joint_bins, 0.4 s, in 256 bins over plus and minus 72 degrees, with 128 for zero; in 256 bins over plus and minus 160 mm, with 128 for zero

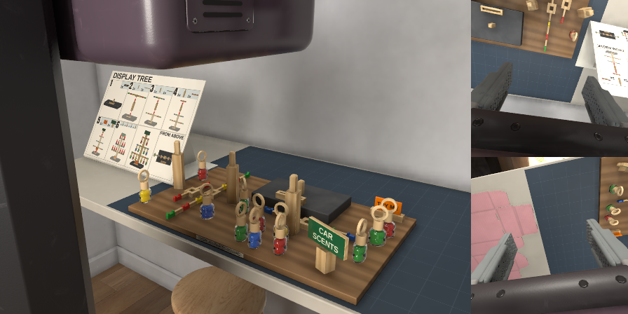R joints 43 13 39 96 0 32 -43, 325 -436 369, 0 0 -100, 0 100 0, 94. L joints 2 35 13 92 0 40 -2, 500 197 382, 0 0 -100, 0 100 0, 94. Torso joints 980. Base. Camera -283 -422 432, 75 58 -32, 61 -79 -1

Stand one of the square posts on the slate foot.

128 130 127 126 128 129 128 255 127 130 127 126 128 129 129 255 128 143 119 126
